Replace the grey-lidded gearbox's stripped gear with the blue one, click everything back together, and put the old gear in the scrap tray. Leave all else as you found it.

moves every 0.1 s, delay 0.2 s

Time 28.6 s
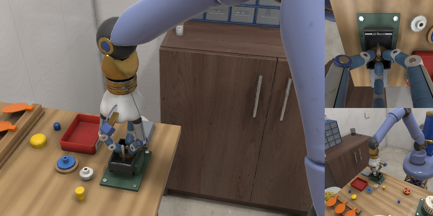C536 R481636401500600500427500569016t500484647i514508646m486508647e540532363

Ri501502500
Rt500502500i498500500m501499500
Rt500504501i497499501m503498501
Rt500505500
Rt500505500i496498500m504498500
R500500500t500501500i495497500m505497500
Rt500502499i498499499m502499499
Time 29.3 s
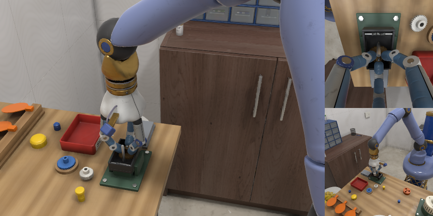C536 R481637401500600500427500569010t500487647i512507647m489507647e540532363

Rt500505497i494496496m506497496
Rt500509495i490494493m510494493
R500495500t500510495i489493493m511493493
R500488500e506497497
R500479500e507495494
R498472502e506494492
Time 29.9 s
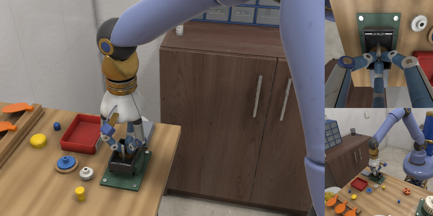C536 R481636401500600500427500569006t500489646i510506646m490506646e540532363

R490470509
R479473519
R469487529
R464503534
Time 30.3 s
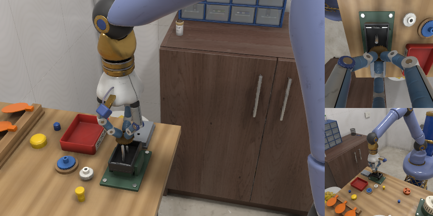C536 R479625402500600500428500569006t500489646i510506646m490505646e542530361

R466514533
R470518529
R474518524
R479519519501500501500
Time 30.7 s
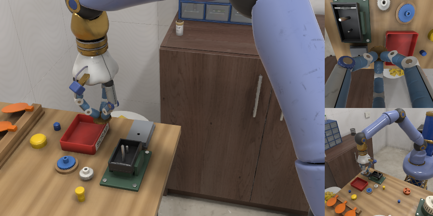C536 R467623414501600499428501569006t500489646i510506646m490505646e531541372

R484518514
R489516511
R493513507
R497509503
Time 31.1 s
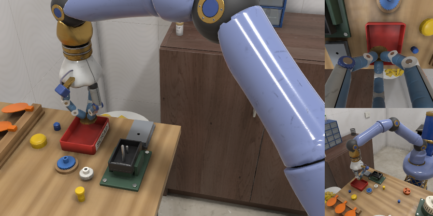C536 R456631424500600499428501569006t500489646i510506646m490505646e522553379

R499505501
hold
hold
hold
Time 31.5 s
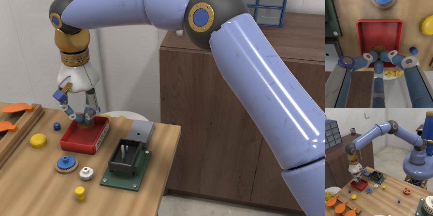C536 R455636426500600500427500569006t500489646i510506646m490505646e520556380

R499503498
R498508497
R498513498
R498515499
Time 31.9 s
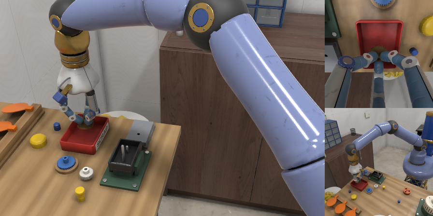C536 R454637425500600500427500569006t500489646i510506646m490505646e520556380

R499514499
R500511500e502505505
R500507500
R500505500
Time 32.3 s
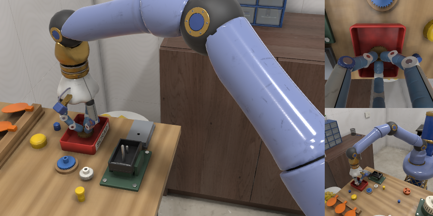C536 R454643425500600500427500569006t500489646i510506646m490505646e518558381

hold
hold
hold
R500500500t500505498i495496497m505497497
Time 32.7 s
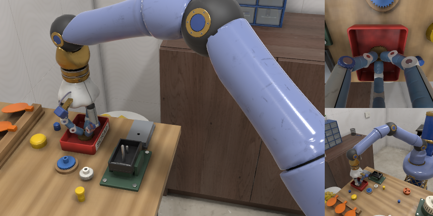C536 R454645425500600500427500569006t500489646i510506646m490505646e519559382

R500501500t500499500i499500500m501500500
Ri501500500m499500500
R500499500t500499500i501501500m499501500
R500498500t500498500i502501500m498501500
R500498500t500497500i502501500m498501500
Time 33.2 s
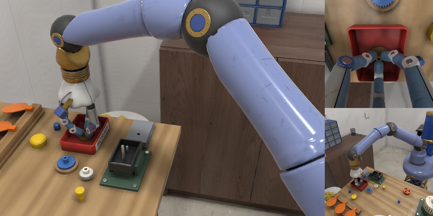C536 R454645425500600500427500569010t500487647i511507647m489506647e519559382

R500496500t500495500i505503500m495503500
R501493500
R500488500
R499483498
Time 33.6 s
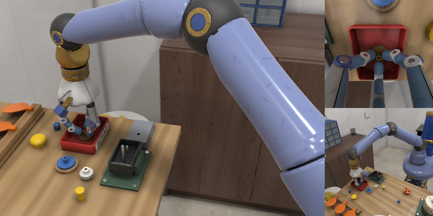C536 R454644425500600500427500569017t500483647i514508647m486508646e519559382

R497478489t500499500
R494475478
R491479467
R489487461
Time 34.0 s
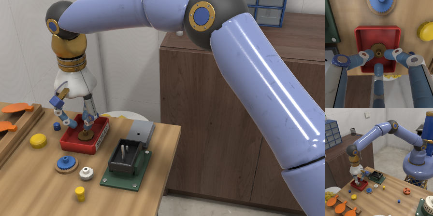C536 R453636422500600500427500569022t500481647i517510647m484509647e520556380

R489496463
R490503468
R493509476
R496512484
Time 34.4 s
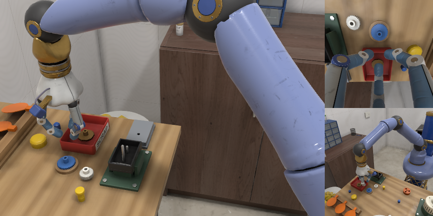C536 R448631407500600501428499569022t500481647i517510647m483509647e519549372

R498512492
R499510496
R500506498
hold
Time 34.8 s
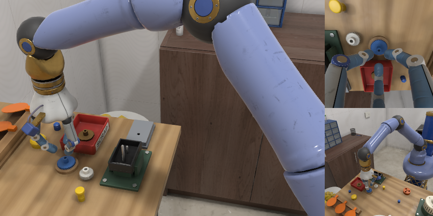C536 R446636401500600500428500569022t500481647i517510647m483509647e518548370

hold
R500504501
R499508501
R499512501
R500513500
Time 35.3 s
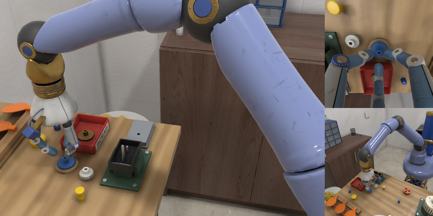C536 R446638400500600500427500569022t500481647i517510647m483509647e517548370

R501510500
R500506500
R500503500
hold
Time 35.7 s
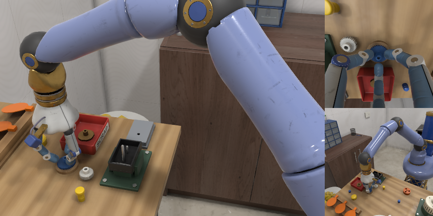C536 R446643400500600500427500569022t500481647i517510647m483509647e516550371

hold
hold
Rt500506500i495497500m504498500
hold
Rt500506500i495497500m505498500
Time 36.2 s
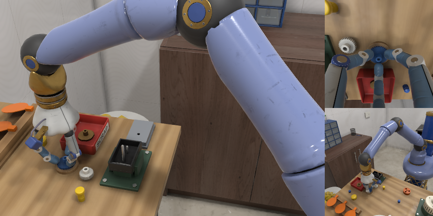C536 R446644400500600500427500569022t500481647i517510647m484509647e516550372

Rt500506500i495497500m505497500
Rt500506500i495497500m505497500
Rt500501499i495497499m501499499
Rt500504497i495497497m504497497
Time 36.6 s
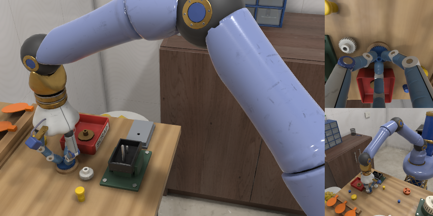C536 R446644400500600500427500569009t500488647i511507647m488507647e516550372

Rt500507496i492495495m508495495
Rt500509495i490494493m511494494
Rt500507497i492495495m509495496
Rt500507497
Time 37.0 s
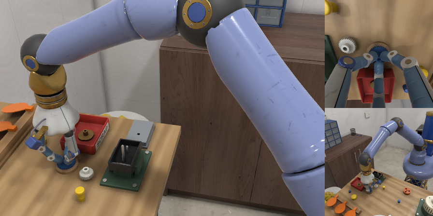C536 R446644400500600500427500569007t500489647i510506647m489506647e516550372

R500498500
R500495500
R500490500
R501485500e505497501
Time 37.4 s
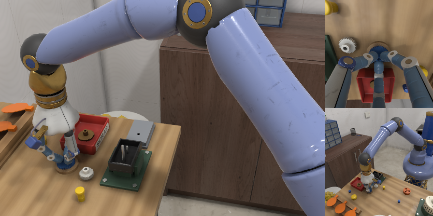C536 R446643400500600500427500569007t500489647i510506647m489506647e516550372

R506478500
R515472500
R527472500
R538477500t500508496i492494495m509495495
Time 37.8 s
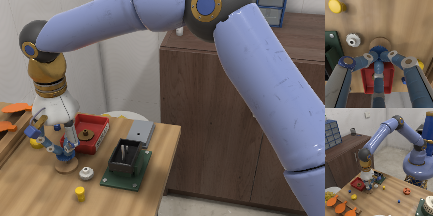C536 R448636401500600500427500569007t500489647i510506647m489506647e519548371

R544484501t500509496i491493494m510494494
R543490501i490493493m511494493
R539495500t500510495i489493493
R534500500
